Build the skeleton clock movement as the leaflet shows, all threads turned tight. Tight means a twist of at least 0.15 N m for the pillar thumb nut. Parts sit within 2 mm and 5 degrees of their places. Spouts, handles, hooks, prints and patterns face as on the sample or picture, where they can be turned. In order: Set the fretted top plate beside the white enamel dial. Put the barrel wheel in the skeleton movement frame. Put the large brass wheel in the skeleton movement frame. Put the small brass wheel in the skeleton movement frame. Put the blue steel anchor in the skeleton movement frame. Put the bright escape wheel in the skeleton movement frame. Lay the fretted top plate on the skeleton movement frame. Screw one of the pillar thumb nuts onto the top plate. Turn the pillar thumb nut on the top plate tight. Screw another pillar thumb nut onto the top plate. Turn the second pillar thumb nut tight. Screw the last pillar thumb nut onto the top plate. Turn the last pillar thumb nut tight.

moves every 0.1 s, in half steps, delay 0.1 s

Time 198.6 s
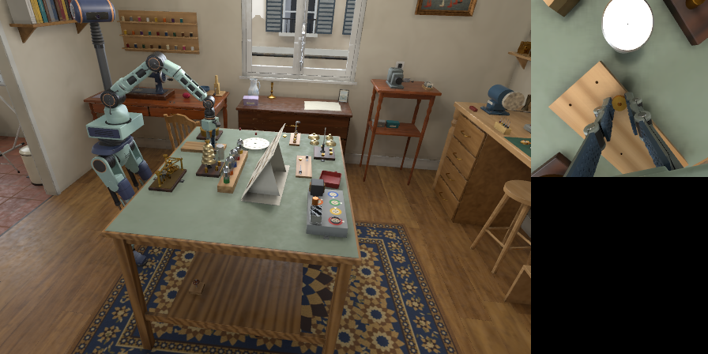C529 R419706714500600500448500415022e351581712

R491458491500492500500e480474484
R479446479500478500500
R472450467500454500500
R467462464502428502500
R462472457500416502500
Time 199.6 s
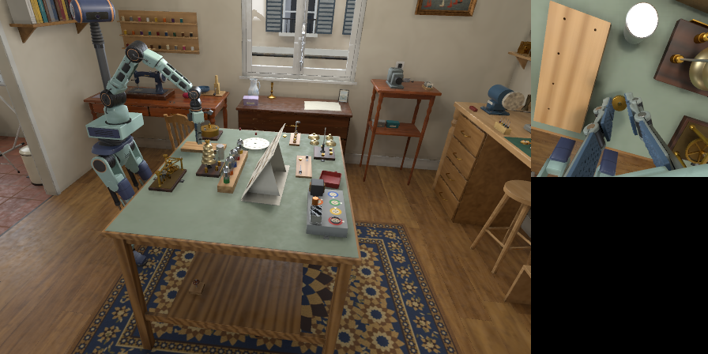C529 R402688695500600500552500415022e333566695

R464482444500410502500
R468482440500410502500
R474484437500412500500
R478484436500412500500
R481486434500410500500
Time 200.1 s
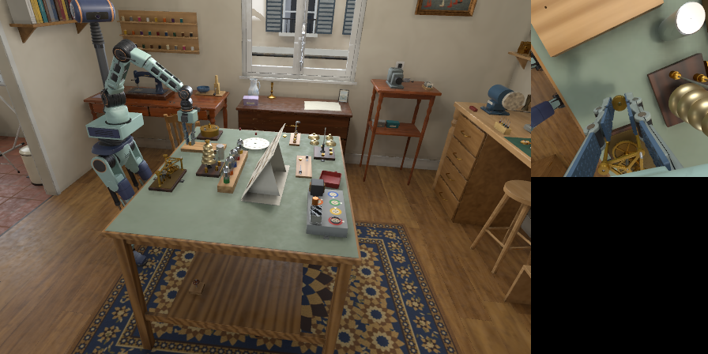C529 R394683678500600500598500482022e322564683

R485486431500410500500
R489488429500410500500e470520443
R493490428500410500500e472526443
R495492428500410500500e475526447
R496494436500412500500e480526452
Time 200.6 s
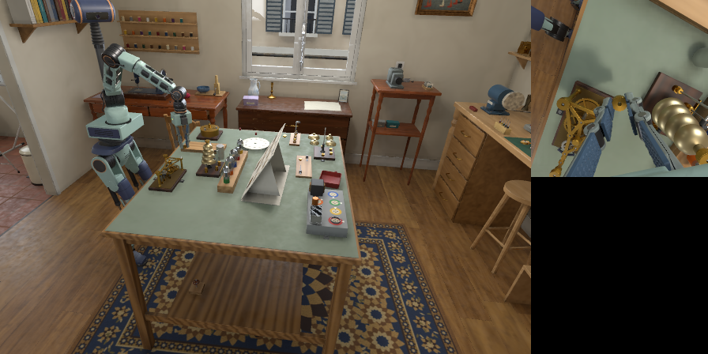C529 R390680659500600500578500562022e314568669

R494500442500420500500e482526458
R495510448500432500500
R497518462500456500500
R497526480500482500500
R499520494
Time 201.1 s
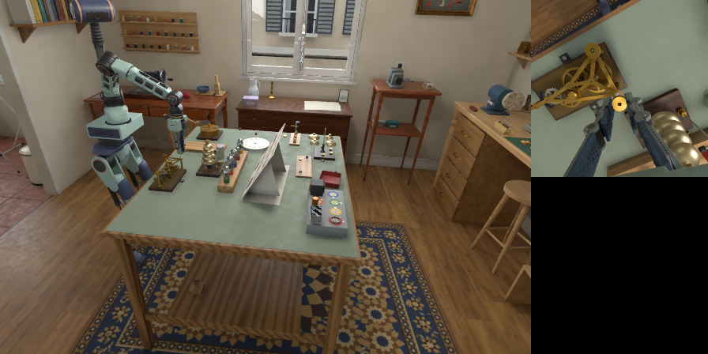C529 R389682646500600500531500595022e310575658

R500508500
hold
hold
hold
R496502501
R492502501500502498500
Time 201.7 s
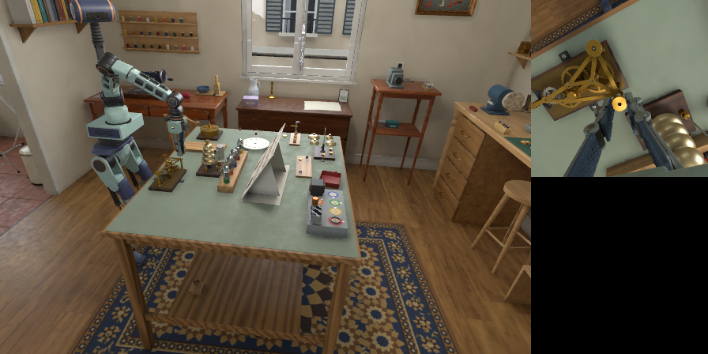C529 R389684645500600500530500595022e310576657

R490504501
R494506501500502500500
R500510500
R502512500
R500510500
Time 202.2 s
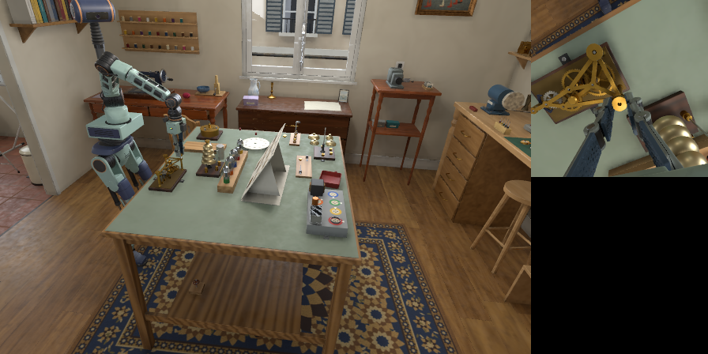C529 R387685646501600500532500595022e310576657

R500508500
R500510500
R500510500
R500508500
R500500500
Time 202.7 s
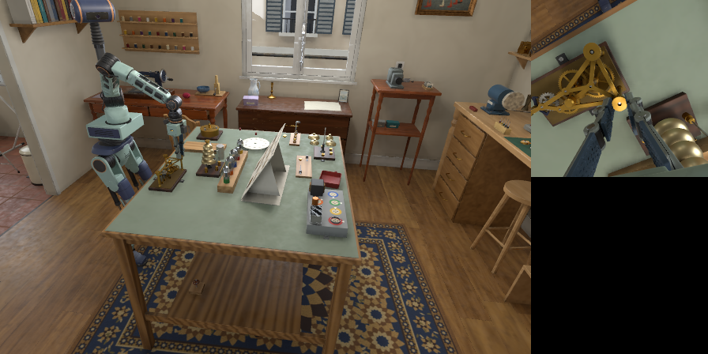C529 R388688646501600500532500595022e310577657

hold
hold
hold
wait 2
R500500498500544500504
R500500498500588500500
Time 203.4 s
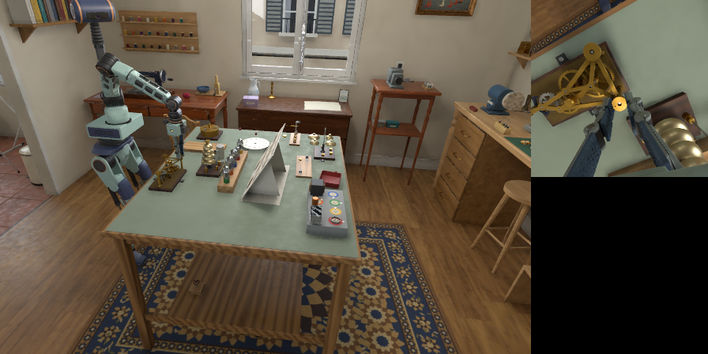C529 R388688646501600500532500595022e310577657

R500500498500604500500
R500500498500606500500
R500500498500606500500
R498500498500606500500
R498500498500606500500
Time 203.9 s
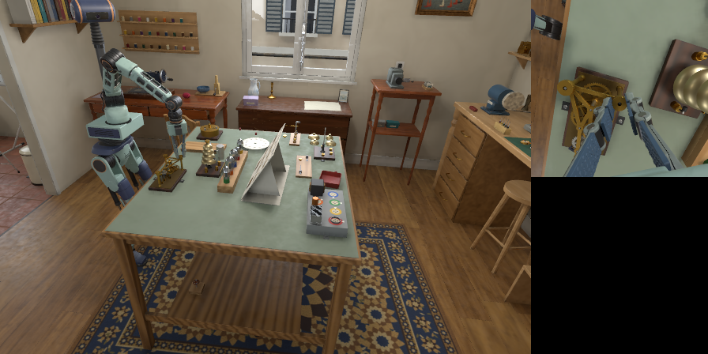C529 R388688646501600500595499532022e315572664

R498500498500606500500
R498500498500608502500
R498500498500606502500
R498500498500604502500
R498500498500604502500
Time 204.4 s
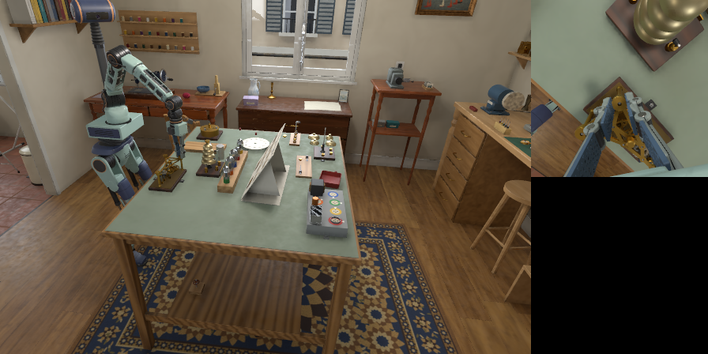C529 R388688646501600500578499437022e319568672

R498500498500606502500
R498500498500604502500e515496522
R496500499500606502500
R496500499500604502500
R496500499500606502500
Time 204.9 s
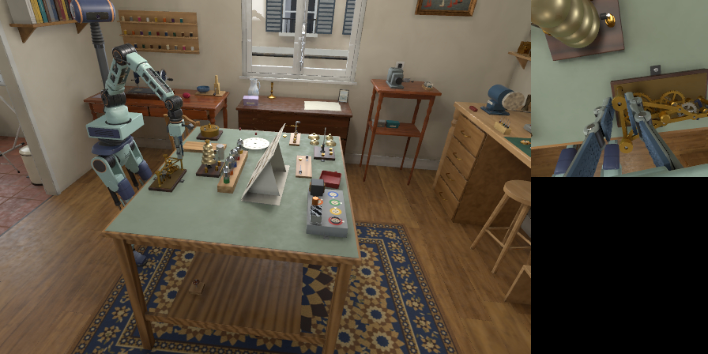C529 R388688646501600500490500400022e324567679

R496500501500606500500
R496500501500608500500
R498500500500606502500
R498500500500606502500
R498500500500606500500
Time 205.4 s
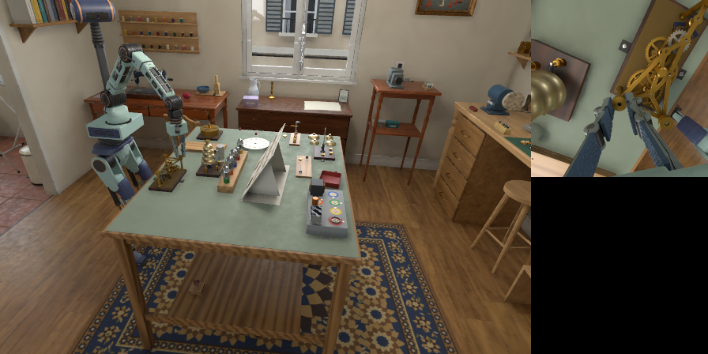C529 R388688646501600500411501454022e329567686

R498500500500604500500
R498500500500604500500
R498500500500606500500e515504520
R498500500500606500500
R498500500500604500500
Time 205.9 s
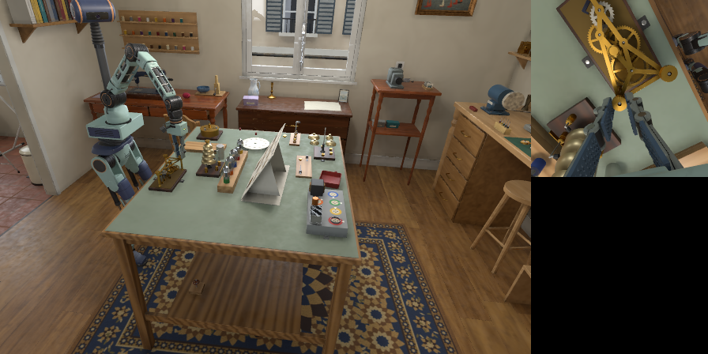C529 R388688646501600500414501551022e333567693

R498500500500606500500
R498500500500606500500
R498500500500606500500
R498500500500604502500
R498500500500604502500
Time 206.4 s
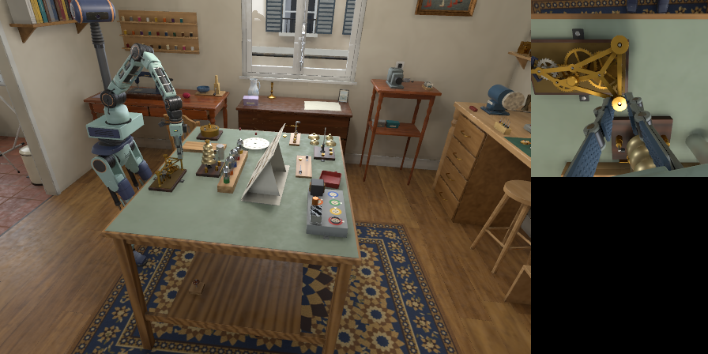C529 R388688646501600500505500600022e339570702

R498500498500606500500
R498500498500598500500
R500500498500562500500
hold
R498500498500504500500
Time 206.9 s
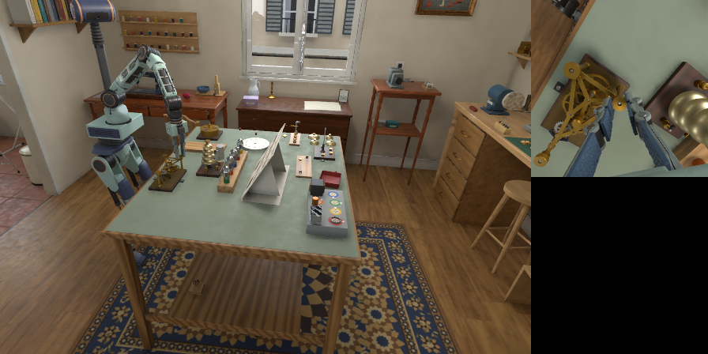C529 R388688646501600500573499569022e343573707

hold
hold
R498500498500498500510
hold
hold
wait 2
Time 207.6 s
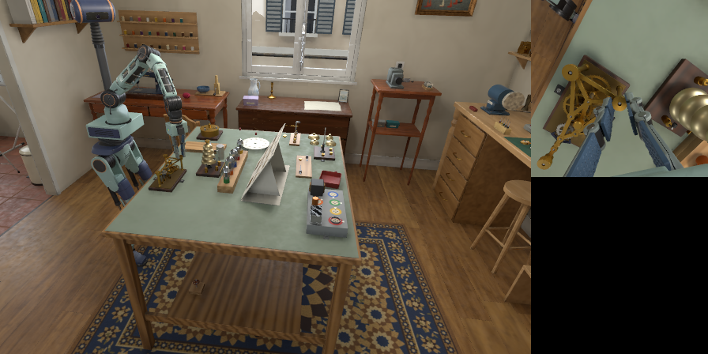C529 R387688646501600500574499567027e343573707

hold
R502500502500492500500
R502500502500454500500
R500500500500416500500
R500500498500398500500
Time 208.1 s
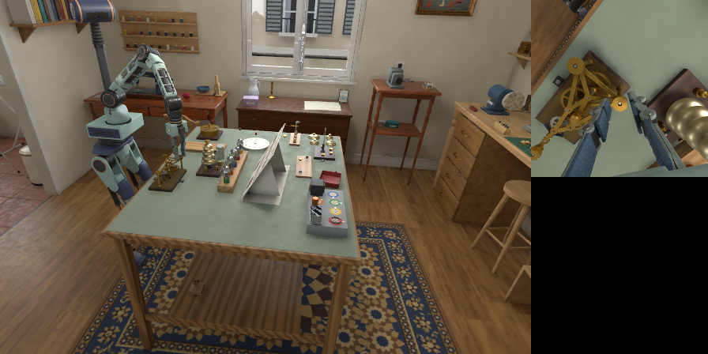C529 R388688646501600500557499583032e342572706

R500500500500394500500
R500500500500392500500
R500500500500394500500
R500500500500394500500
R500500500500396500500
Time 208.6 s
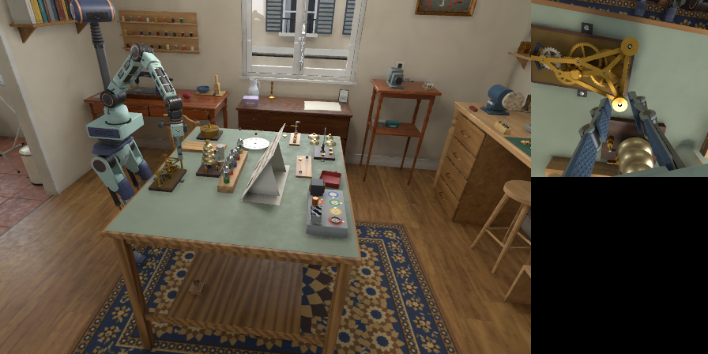C529 R388688646501600500461500592032e337569699

R500500500500394500500
R500500500500394500500
R500500500500392500500
R500500500500396500500
R500500500500396500500
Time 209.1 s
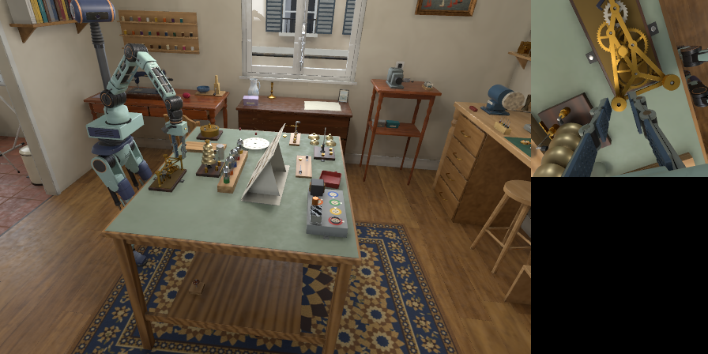C529 R387688646500600500401500517032e333567692

R500500500500394500500
R500500500500394500500
R500500500500396500500
R500500500500394500500
R500500500500396500500
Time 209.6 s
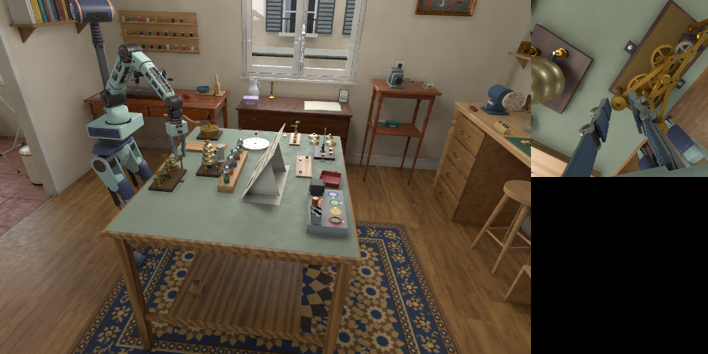C529 R387688646501600499432500426032e328566685

R500500500500394500500
R500500500500394502500
R500500500500394502500
R500502500500394500500
R500502500500396500500
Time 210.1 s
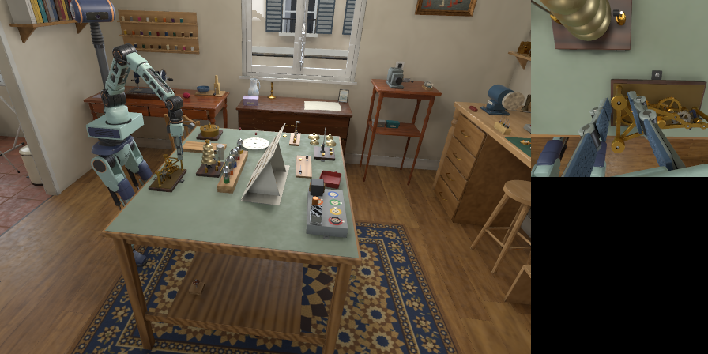C529 R388688646500600500526499403032e324567678

R500500500500394500500
R500500500500396500500
R500500500500394500500
R500500500500394500500
R500500500500394500500e479514464
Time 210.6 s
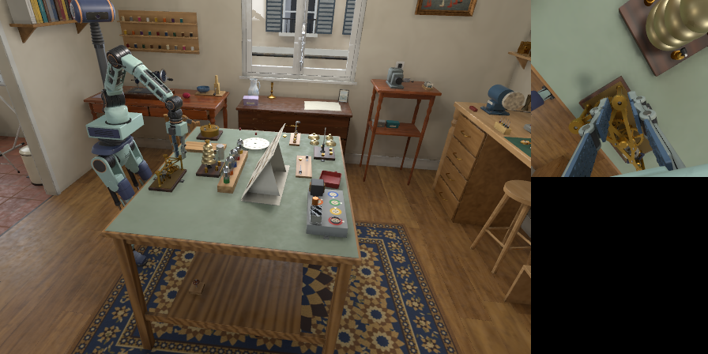C529 R388688646501600499595499469032e319569671

R500500500500394500500
R500500500500396500500
R500500500500396500500
R500500500500396500500
R500502500500394500500
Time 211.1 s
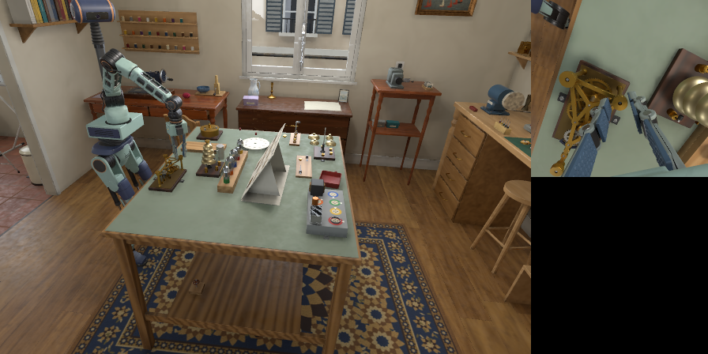C529 R388688646501600500577500563032e314573663

R500500500500400500485
R500500500500438500500
R500500500500480500500
hold
hold
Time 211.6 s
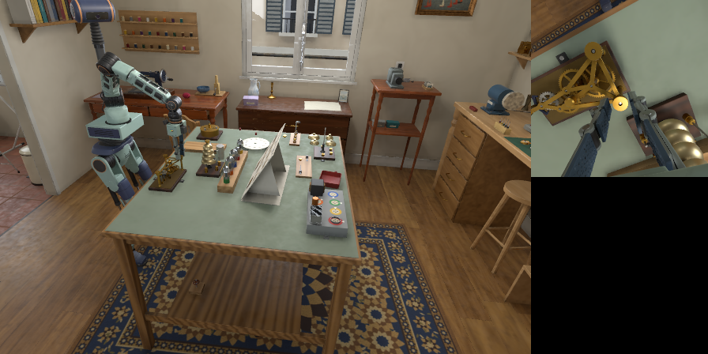C529 R387688645501600500530500595032e311576658

hold
R500500498500500500500
hold
hold
R500500498500500500490
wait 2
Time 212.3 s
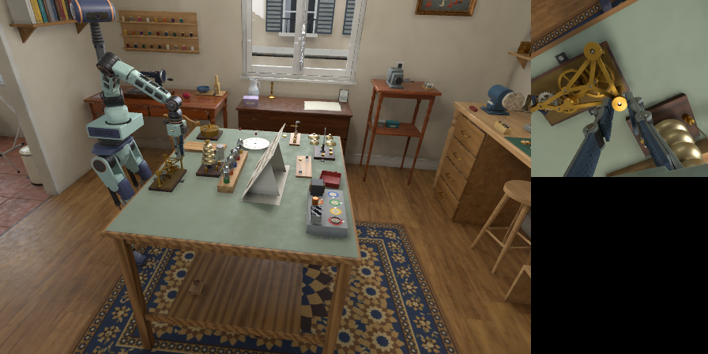C529 R388688646501600500530500595023e311576658

hold
hold
R498500498500544500500
R498500498500590500500
R498500498500606500500
R498500498500606500500
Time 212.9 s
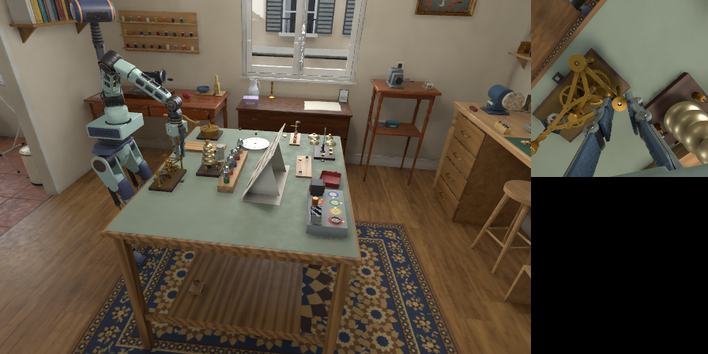C529 R388688646501600500566499575023e312574660

R498500498500608502500
R498500498500606502500
R498500498500606502500
R498500498500606502500
R498500498498608502500
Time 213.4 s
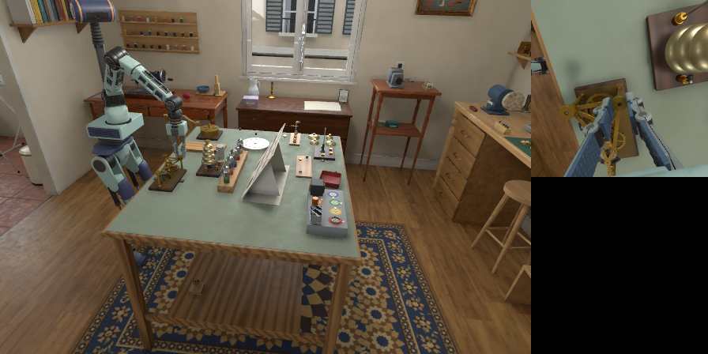C529 R388688646501600501599499484023e317570668

R498500498498606502500
R498500498500606502500e515494522
R498500498500608500500
R498500498500608502500
R498500498500608502500
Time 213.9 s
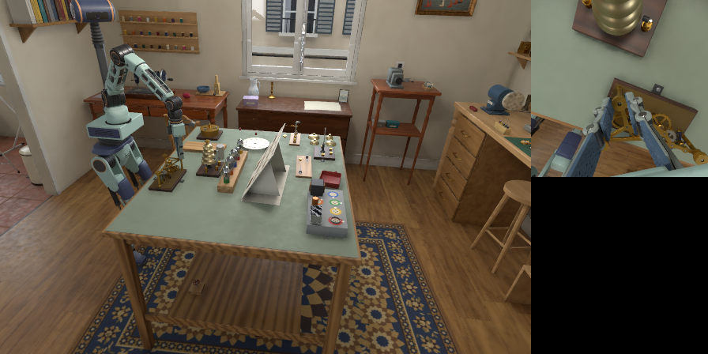C529 R388688646501600500540500408023e321568675

R498500498500606502500
R498500498500606500500
R498500498500608500500
R498500498500606500500
R498500500500606502500
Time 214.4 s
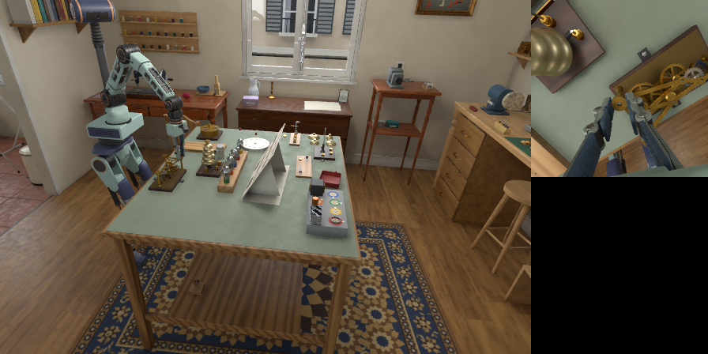C529 R388688646501600500444501417023e326567683

R498500500500606502500
R498500500500606500500
R498500500500604500500
R498500500500604500500
R498500500500606502500
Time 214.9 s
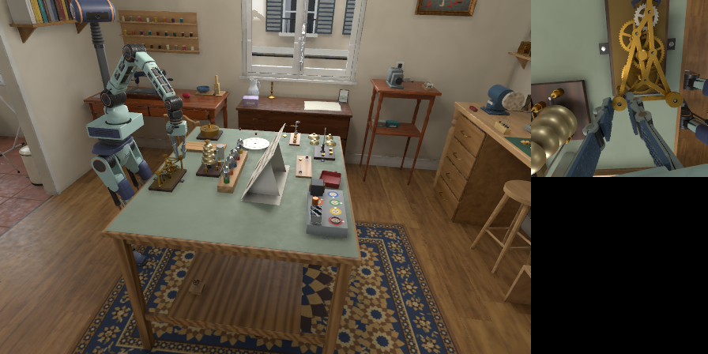C529 R388688646501600500400501502023e331567690

R498500500500606502500
R498500500500606500500e515504522
R498500500500608500500
R498500500500606502500
R498500500500606502500
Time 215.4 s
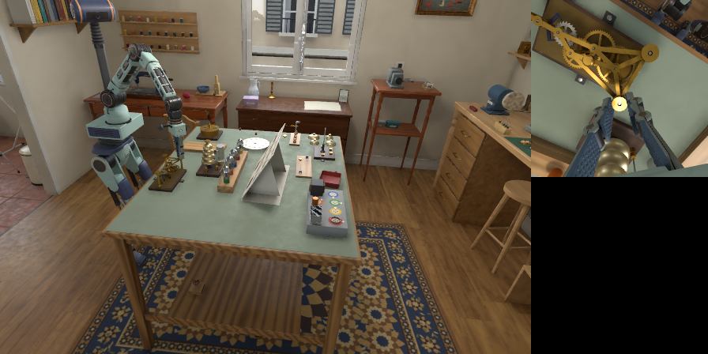C529 R388688646501600500448500586023e336568697

R498500500500604502500
R498500500500606500500
R498500500500606500500
R498500500500606502500
R498500498500598502500
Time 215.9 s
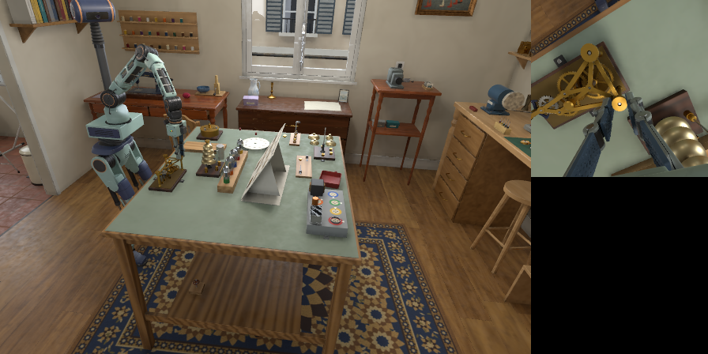C529 R388689646501600500544499590023e341571704

R498500498500560500500
R498500498498522500500
hold
R498500498500500502500
hold
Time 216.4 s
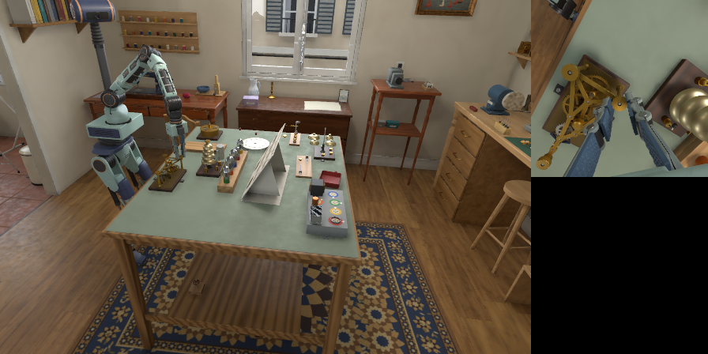C529 R388689646501600500574499567023e344573708

hold
R498500498498498500510
R498500498498498500509
hold
hold
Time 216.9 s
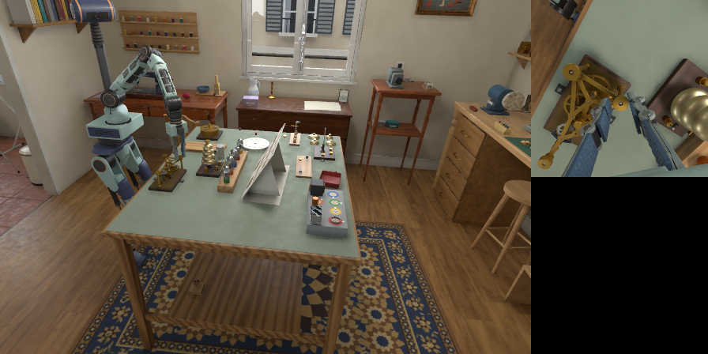C529 R387689646501600499574500568032e344573708

R502500502500492500500
R500500502500456500500
R500500500500414500500
R500500500500394500500
R500500500500392500500
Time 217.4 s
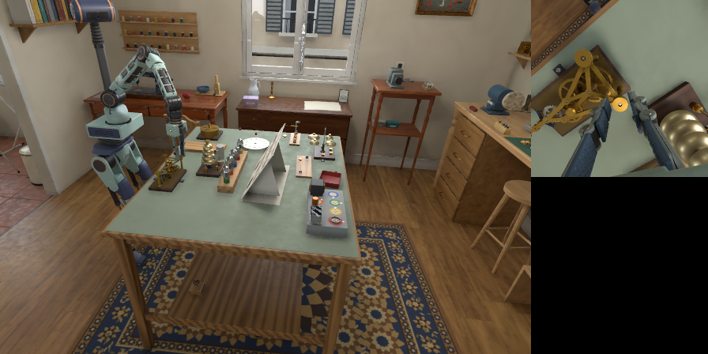C529 R387689646501600500539500592032e342572706

R500500500500392502500
R500500498500394500500
R500500500500394500500
R500498500500394500500
R500500500500392500500
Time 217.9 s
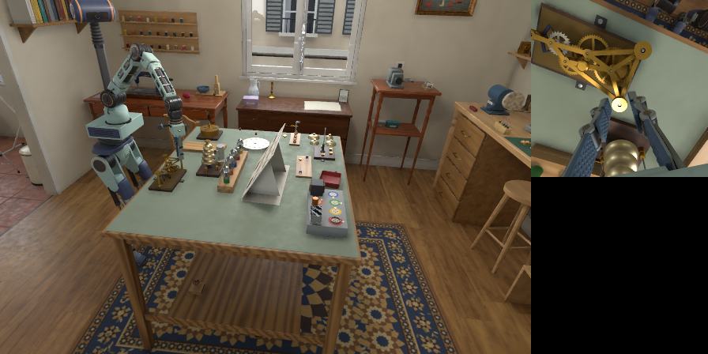C529 R387688646501600500434501575032e336568697

R500500500500392500500
R500500500500392500500
R500500500500392500500
R500500500500392500500
R500500500500394500500
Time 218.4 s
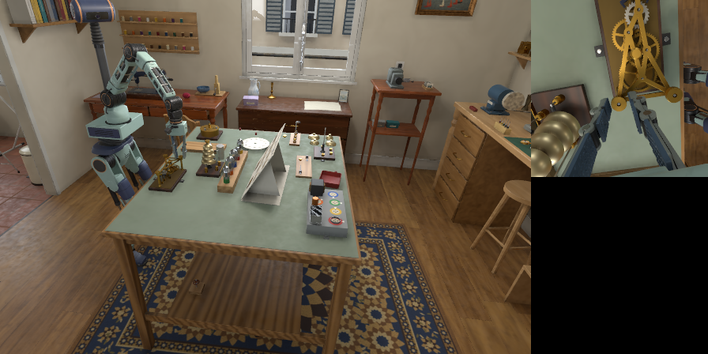C529 R387688646501600500400501492032e332567691

R500500500500394502500
R500500500500392502500
R500502500500394500500
R500502500500394500500
R500500500500394500500
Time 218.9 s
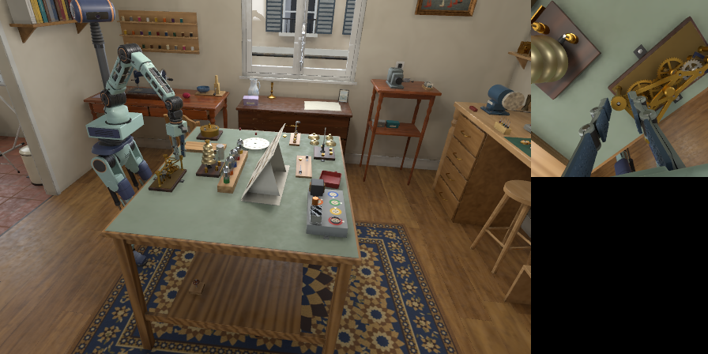C529 R387689646501600500454500411032e328567684

R500500500500394500500
R498500500500392500500
R500500500500392500500
R500500500500394500500
R500500500500394500500
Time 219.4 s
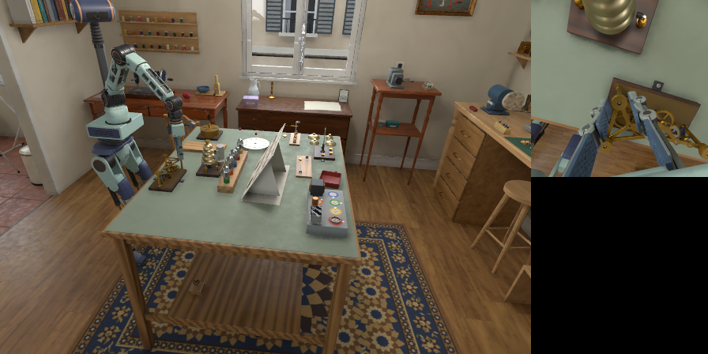C529 R387688646501600499551499414032e323567677

R500500500500394500500
R500500500500394500500
R500500500500394500500
R500500500500392500500
R500500500500394500500
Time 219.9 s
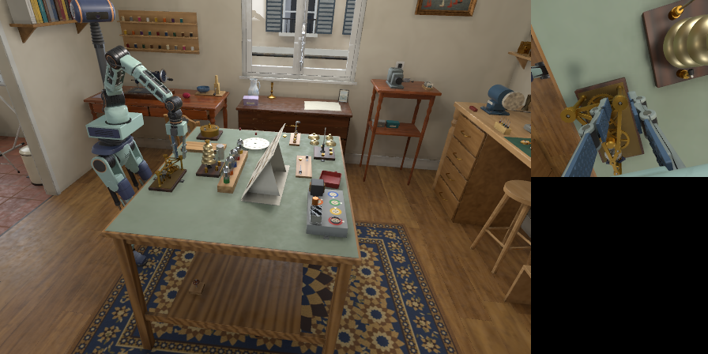C529 R387688646501600500600499498032e318569669

R500502500500394500500
R500502500500392500500
R500500500500400500480
R500500500500436500500
hold
